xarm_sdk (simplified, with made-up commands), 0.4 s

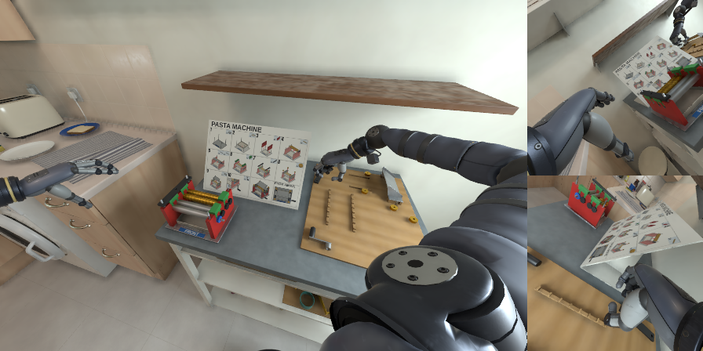R 427 -539 104, 3 5 -100, 78 62 6, 17, tips 17 24 106, 17 69 107, 6 44 74, -10 40 66, -22 39 59. L 702 140 194, 19 -54 -82, -27 78 -57, 96, tips 15 12 123, 21 -106 124, 4 -106 125, -13 -107 122, -28 -104 102. Base. Head -33 39. Camera 121 -47 546, 65 -43 -63, -55 -84 0
right.set_servo_cartesian([427.0, -538.5, 104.1, 176.8, -1.2, 128.4])
right.set_gripper_position(152)
right.move_thumb(17.2, 24.2, 106.4)
right.move_index(17.3, 69.1, 107.3)
right.move_middle(6.0, 43.7, 73.9)
right.move_ring(-9.9, 40.4, 65.8)
right.move_little(-21.7, 38.8, 59.4)
left.set_servo_cartesian([702.1, 140.4, 194.2, -145.3, 0.0, -160.7])
left.set_gripper_position(850)
left.move_thumb(15.1, 12.0, 123.1)
left.move_index(21.1, -105.7, 124.2)
left.move_middle(4.0, -106.2, 125.3)
left.move_ring(-12.5, -106.9, 121.5)
left.move_little(-28.1, -104.4, 102.2)
base.move(0.0, 0.0, 0.0)
head.move(-33.4, 38.8)

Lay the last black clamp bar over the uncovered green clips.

right.set_servo_cartesian([495.7, -616.0, 48.7, 179.3, 0.0, 120.1])
right.set_gripper_position(150)
right.move_thumb(17.5, 25.0, 106.8)
right.move_middle(5.8, 43.9, 74.1)
right.move_ring(-10.0, 40.4, 66.0)
right.move_little(-21.2, 39.6, 58.6)
left.set_servo_cartesian([702.2, 140.4, 194.0, -145.3, -0.1, -160.7])
base.move(-0.1, 0.0, 0.0)
head.move(-33.2, 38.8)
